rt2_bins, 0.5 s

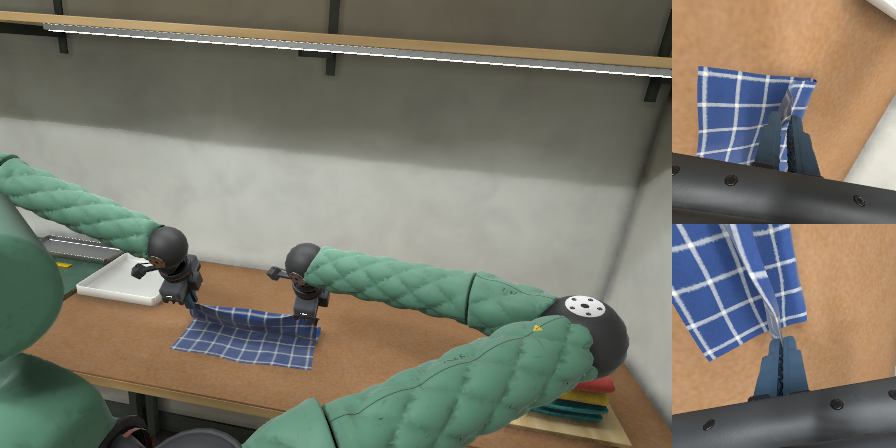R 666 -279 95, 47 -2 -88, 88 -4 47, 2. L 669 19 95, 46 -3 -89, 88 -4 46, 9. Base. Camera -257 -395 680, 93 7 -35, 11 -99 7

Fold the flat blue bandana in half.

0 104 129 99 127 118 128 255 103 129 99 127 117 128 241 128 128 128
